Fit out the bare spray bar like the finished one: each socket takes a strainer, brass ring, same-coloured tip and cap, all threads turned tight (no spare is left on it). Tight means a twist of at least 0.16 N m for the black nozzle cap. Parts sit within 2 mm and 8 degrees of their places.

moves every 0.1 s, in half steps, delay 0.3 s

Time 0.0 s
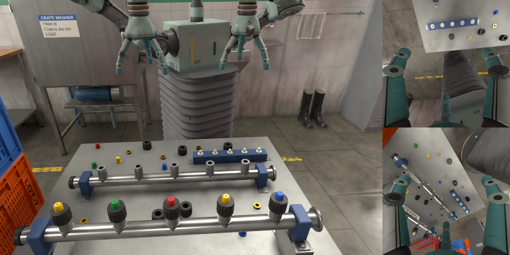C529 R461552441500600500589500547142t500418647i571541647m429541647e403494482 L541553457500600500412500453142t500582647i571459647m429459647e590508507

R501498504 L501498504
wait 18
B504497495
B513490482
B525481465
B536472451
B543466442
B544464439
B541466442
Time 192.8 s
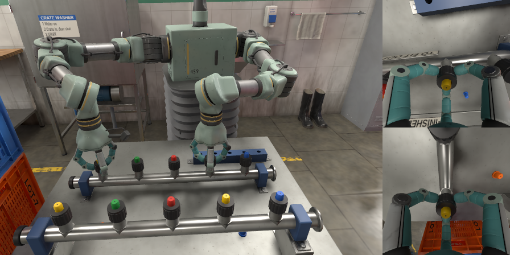C529 R429616393500600500452500412031t500476633i521512633m480511633e386542447 L512616398500600501590500543032t500526633i520488633m479489633e569562439

R501496504500628500500t500508496i489495494m510493493 L503498503498630501500
R501496504500646500500i490495494e501510497 L503496503498648501500
R501496504500654500500 L503496503500656500500i494505496
R503496503500658500500 L503496503500658500500i493505496e496478499
R503496503501660502500 L503496503500660500500t500495497i492506495m508504495
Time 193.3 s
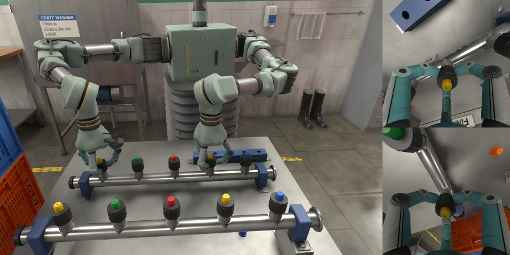C529 R429616393500600500411500454029t500476632i519511632m482511632e386544447 L511616398500600501599500485030t500524632i518488632m481489632e569558439

R503496503501660502500 L503496503500660500500t500494496i491506494m509505494
R503496503501660502500 L503498503500662500500t500493496i491507494m510505494
R503496503498660501500 L503496501500660500500
R503496501498660501500 L503496501500660500500t500494497
R503496501498660501500 L503496501501660502500
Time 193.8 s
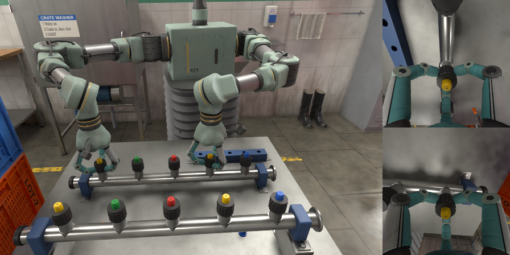C529 R429616393500600500422500562029t500476632i519511632m482511632e386545447 L512616399501600500526500403029t500524632i518488632m481489632e570553439

R503496501500660500500 L503496501501662502500
R503496501500658500500 L503496501500662500500e494486500
R503496501500658500500m509492494e505516496 L501496502500662500500
R501496502500660500500 L501496502500660500500
R501494502500660500500 L500496500500660500500
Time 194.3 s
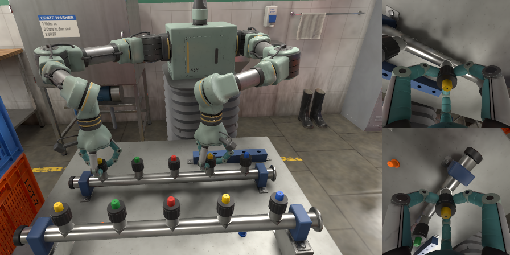C529 R430616393500600500506500600029t500476632i519511632m482511632e385549448 L512616398500600500435500424029t500524632i518488632m481489632e569547439

R501496502500660500500 L501496502500660500500
R501496502500660500500 L501496502500662500500
R501496502500660500500 L501496502500662500500
R501496502500660500500 L499496503500662500500
R501496502500660500500e505512494 L499496503500660500500
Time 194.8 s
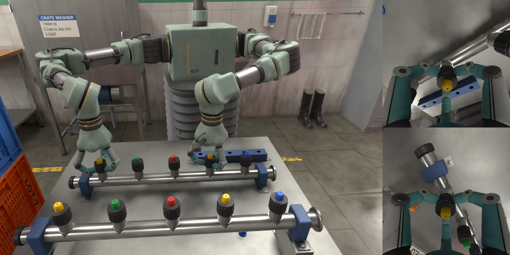C529 R430616393500600500590500544029t500476632i519511632m481511632e385552448 L512616398500600500402500520029t500524632i518488632m481489632e569544439

R501496502500656500500 L499496503500658500500
R501496502500640500500 L499496503500642500500
R501496502500618500500 L499496504500618500500
R501496502500578500500 L501496504500580500500
R501496504500544500500
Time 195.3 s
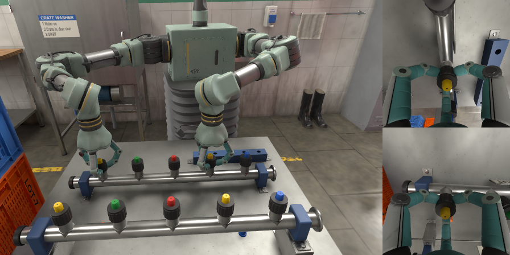C529 R430616393500600500582500443029t500476632i519511632m481510632e385554448 L512616398500600500470500595029t500524632i518488632m481489632e568541439

L501496504
hold
hold
hold
Rt500505498i493495496m507494495 Lt500495498i493504496m508504496
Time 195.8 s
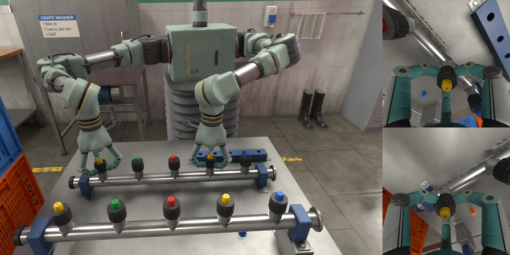C529 R430616393500600500550500414029t500476632i519511632m481510632e385556448 L512616398500600500514500599029t500524632i518488632m481489632e567540439

Rt500502500i498498499m502498499 Lt500498499i497502499m503501499
Rt500499500i501500500m499500500 Lt500501500i501500500m499500500
Rt500498500i502501500m498501500 Lt500502500i502499500m498499500
R501496504500498500500t500496500i503502500m498501500 L501496504500498500500t500503500i503499500m497499500
R501496502500492500500t500496500i503502500m497502500 L501496504500492500500t500504500i503498500m497498500
R501496502500470500500 L501498504500470500500t500503500
R501496502500440500500i502501500m497502500 L503498501500442500500i503499500m498498500
R501496502500402500500 L503498501500406500500m498499500
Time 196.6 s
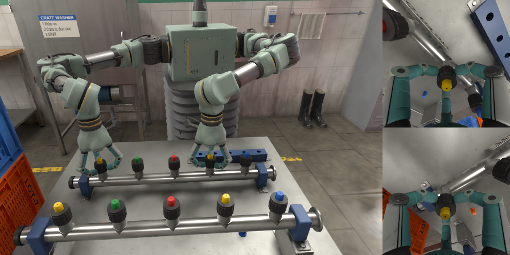C529 R430616393500600500551500414036t500472632i522512632m478512633e385556448 L512616398500600500513500599036t500527632i521487632m478488633e567540439

R503496501500372500500i501501500 L503498501500376500500i502500500e499520498
R501496502500352500500 L501498504500354500500
R501496504500344500500 L501498504500344500500i501500500
R501496504500340500500 L501498504500342500500
R501496504500338500500 L501496504500340500500
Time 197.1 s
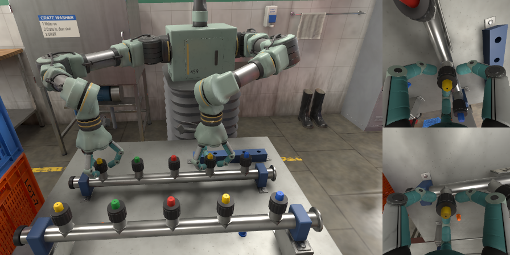C529 R429616393500600500592500460041t500471632i524514632m476514633e385554448 L512616398500600500454500589041t500529632i524486632m475486633e568542439

R501496502500338500500e505480494 L501496504498340501500e497510499
R501498502500338500500 L503496503498340501500e501522497
R503496501500338500500 L501498504500340500500
R503496501500336500500 L501498504500340500500
R503496501500336500500 L503498503500340500500
